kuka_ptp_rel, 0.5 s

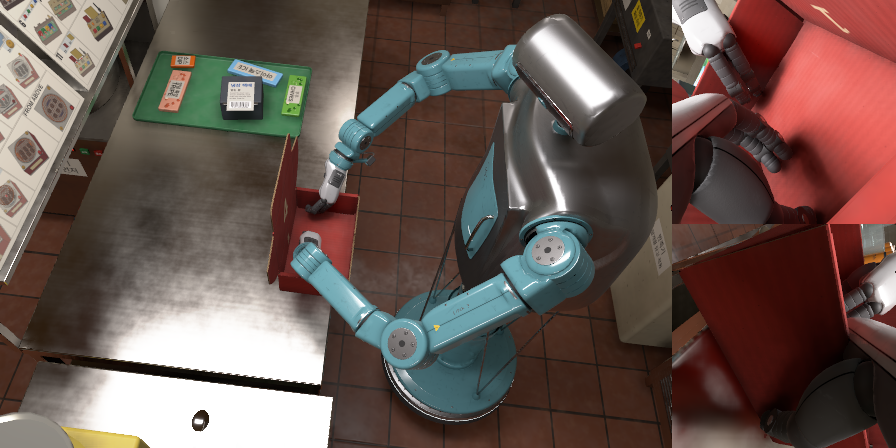R joints 47 38 -69 92 59 -33 -52, 508 -107 871, 53 -1 -85, 3 100 1, 6, tips 14 38 123, 21 59 125, 4 59 125. L joints 54 26 -68 75 80 -48 -62, 511 63 868, 26 -3 -97, 1 100 -3, 45, tips 13 -21 124, 20 -82 125, 4 -79 125. Torso joints 384. Base. Camera 407 751 2115, 2 -54 -84, -99 -11 4

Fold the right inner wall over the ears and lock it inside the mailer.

R: PTP_REL {A1 2.09, A2 1.04, A3 0.84, A4 2.24, A5 1.04, A6 -2.68, A7 0.96}
R: GRIP(0.0)
R: SET_thumb({thumb_x -1.5, thumb_y -0.6, thumb_z 0.5})
R: SET_middle({middle_x 0.0, middle_y -1.6, middle_z 0.1})
L: PTP_REL {A1 0.61, A2 0.49, A3 -0.55, A4 4.57, A5 -11.71, A6 5.82, A7 8.36}
L: GRIP(49.2)
SET_torso({t1 1.0})
